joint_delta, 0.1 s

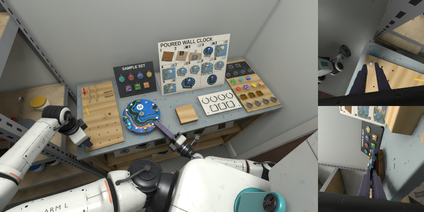R joints 48 0 -103 92 -55 -35 14, 336 309 42, 39 92 0, 0 0 -100, 6. L joints 60 139 -81 121 -76 69 -41, 122 567 62, 0 0 -100, 38 93 0, 24. Torso joints 346. Base. Camera 23 207 744, 51 16 -85, 36 -93 4

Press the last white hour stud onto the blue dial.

R500500500499498500501494 L498498501501498500504500 B500500500
